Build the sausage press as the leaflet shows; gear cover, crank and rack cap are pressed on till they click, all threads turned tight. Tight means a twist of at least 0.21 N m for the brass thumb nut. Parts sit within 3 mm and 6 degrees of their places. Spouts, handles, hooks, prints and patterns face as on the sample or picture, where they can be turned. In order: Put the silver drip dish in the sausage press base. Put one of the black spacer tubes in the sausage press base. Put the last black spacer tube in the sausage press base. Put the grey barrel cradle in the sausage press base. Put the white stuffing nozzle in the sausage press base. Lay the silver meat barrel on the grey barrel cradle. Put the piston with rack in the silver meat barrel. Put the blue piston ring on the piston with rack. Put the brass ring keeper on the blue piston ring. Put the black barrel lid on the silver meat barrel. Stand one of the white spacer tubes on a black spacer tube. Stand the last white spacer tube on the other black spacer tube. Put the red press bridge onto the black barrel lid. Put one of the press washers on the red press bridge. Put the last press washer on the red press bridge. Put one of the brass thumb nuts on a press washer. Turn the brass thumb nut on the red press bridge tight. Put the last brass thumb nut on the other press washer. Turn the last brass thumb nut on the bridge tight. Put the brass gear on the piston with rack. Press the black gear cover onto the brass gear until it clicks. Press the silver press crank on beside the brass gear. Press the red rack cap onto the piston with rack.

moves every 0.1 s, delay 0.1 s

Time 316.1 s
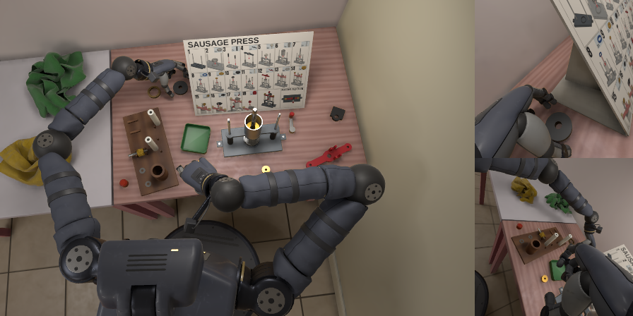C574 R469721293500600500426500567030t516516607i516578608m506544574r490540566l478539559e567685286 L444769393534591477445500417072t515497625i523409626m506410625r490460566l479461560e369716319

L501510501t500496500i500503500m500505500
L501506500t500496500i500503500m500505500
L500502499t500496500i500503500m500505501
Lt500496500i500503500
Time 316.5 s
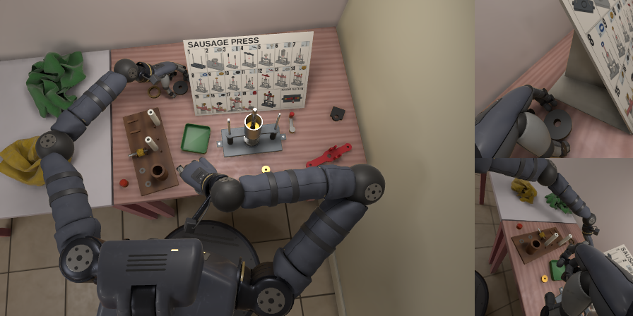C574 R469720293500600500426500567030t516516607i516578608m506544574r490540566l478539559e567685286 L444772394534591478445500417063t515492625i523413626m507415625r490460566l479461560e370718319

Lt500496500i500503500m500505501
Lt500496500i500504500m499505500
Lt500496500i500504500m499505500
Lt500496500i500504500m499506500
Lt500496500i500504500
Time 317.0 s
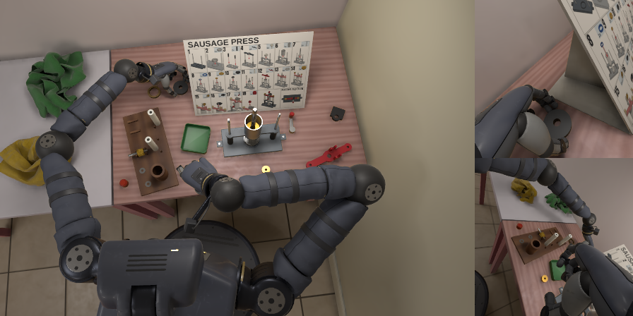C574 R469721293500600500426500567030t516516607i516578608m506544574r490540566l478539559e567685286 L444771394534591478445501417051t515486625i523419626m507420626r490460566l479461560e369718319

Lt500496500i500505500m500506500
Lt500501500i500505500m500501500
Lt500497499i500502499m500502499
Lt501488498i500504499m499505498r500500498l500500498
Lt502480497i499507499m499509498r500500497
L500501499t502479497i499509499m499510498l501500497
L499495498i499511499m499511498r500500497
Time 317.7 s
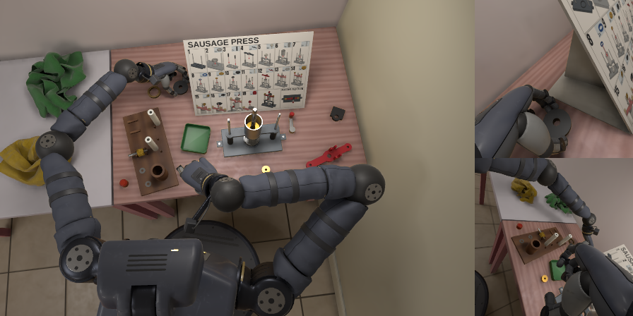C574 R469721293500600500426500567030t516516607i516578608m506544574r490540566l478539559e567685286 L444772394534591478445501417047t515484624i524422625m507421625r490460564l478461558e369718319

L499486497500502500500m500512498r500500497l501499498
L499474492500505500500t501481496l501500498
L498464485500508500500t501480496r500500497l500500498e491482497
L497456480500511500500e490480496
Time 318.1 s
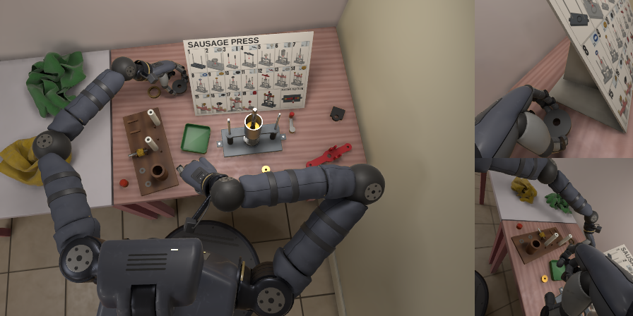C574 R469721293500600500426500567030t516516607i516578608m506544574r490540566l478539559e567685286 L444766392533591477442500419046t515483624i524422626m506422625r490460561l479460555e368716319

L496452478499513500500r500499497l500500498e492480496
L497451477499513500500
L500451477500513500500r500499498l500499498
L505452476500513500500
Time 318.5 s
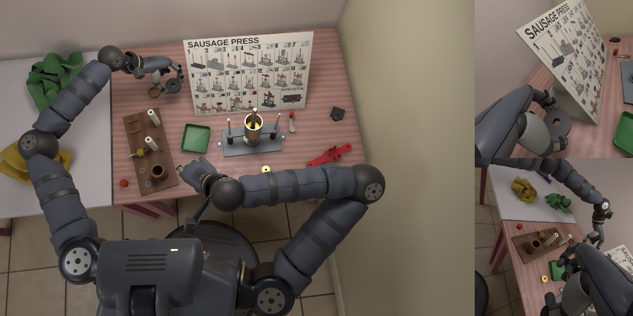C574 R469720293500600500426500567030t516516607i516578608m506544574r490540566l478539559e567684286 L442747383529591471429500430046t515483624i524423626m506422625r490459558l479460553e364708316

L511453476500513500500
L520457476499512500500t500480496r500499499l500499499e511480503
L528461476499511500500e516479505
L535466476500510500500e520481507
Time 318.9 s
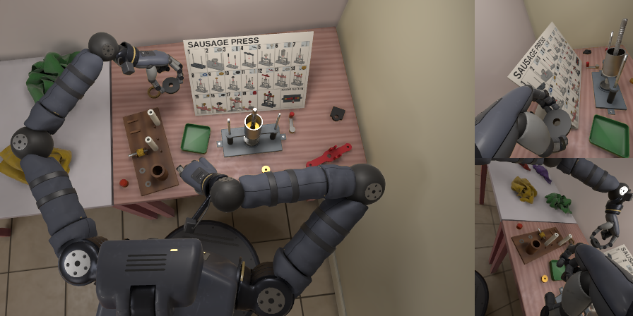C574 R469721293500600500426500567030t516516607i516578608m506544574r490540566l478539559e567685286 L447725371522591466416500446046t515483624i524423626m506422625r490458557l478459551e367698317

L540472477500509500500r499499499
L545478479500507500500
L547481481499505500500
L548482481499505500500e532486508
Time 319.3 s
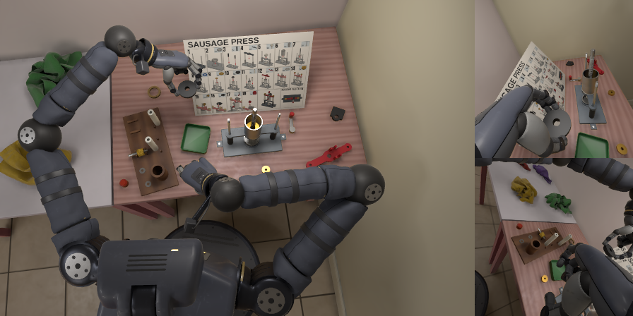C574 R469720293500600500426500567030t516516607i516578608m506544574r490540566l478539559e567685286 L465714361518592464410500456046t515483624i524423626m506422625r490457556l478459551e378692321

L548483481500505500500e535484507
L548483481500505499500e535487505
L548484482500505499500e538489504
L548483482500505500500e542488502
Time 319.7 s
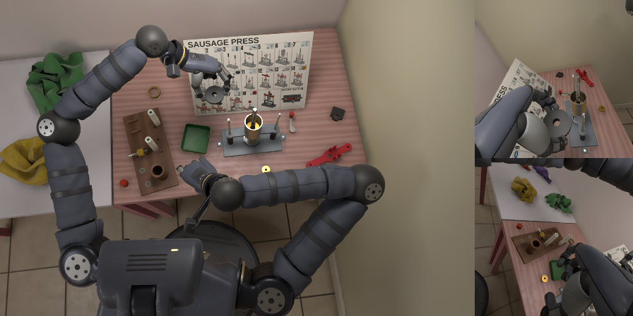C574 R469721293500600500426500567030t516516607i516578608m506544574r490540566l478539559e567685286 L485706353515591462407500463046t515483624i524423626m506422625r490457556l478459551e394686323

L546483482500505500500e543488500
L540486484500504500500
L532488487501503499500
L522492491500502499500
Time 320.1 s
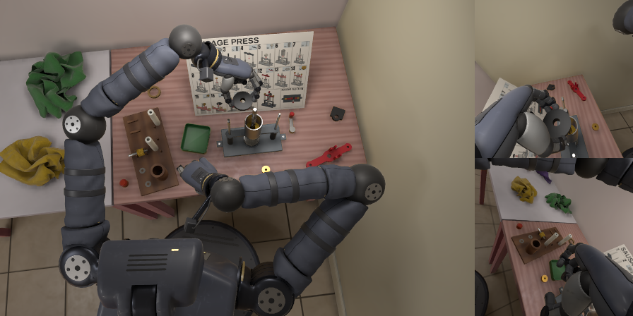C574 R469721293500600500426500567030t516516607i516578608m506544574r490540566l478539559e567685286 L502701346512591461405499469046t515483624i524423626m506422625r490457556l478459551e407683322

L513495495500501500500t502480496
L506498498500501500500
L502499499
hold
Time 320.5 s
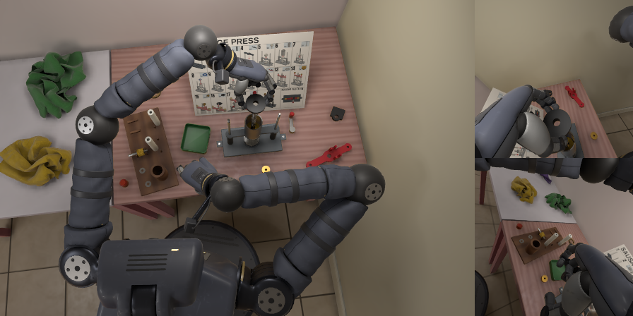C574 R469721293500600500426500567030t516516607i516578608m506544574r490540566l478539559e567685286 L508698343511591461404500472046t515483624i524423626m506422625r490457556l478459551e414682321

hold
L499506499501500498500
L499512498502500496500
L499514499
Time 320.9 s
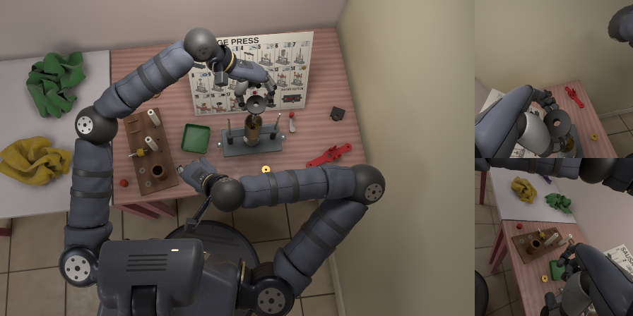C574 R469721293500600500426500567030t516516607i516578608m506544574r490540566l478539559e567685286 L508700343513592462404502472046t515483624i524423626m506422625r490457556l478459551e413682322

L499511500
L500509499
L500506499e496500500
hold
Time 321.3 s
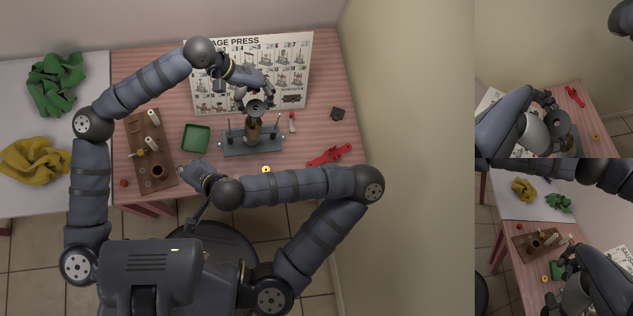C574 R469721293500600500426500567030t516516607i516578608m506544574r490540566l478539559e567685286 L508705343515592462404504472046t515483624i524423626m506422625r490457556l478459551e410686323

L500500500
hold
hold
L500500500
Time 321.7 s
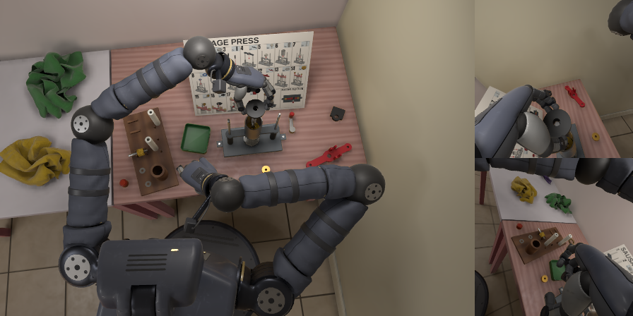C574 R469721293500600500426500567030t516516607i516578608m506544574r490540566l478539559e567685286 L508705343515592462404504472046t515483624i524423626m506422625r490457556l478459551e409685323

hold
L500504500
L500512500
L500523500
L500533501
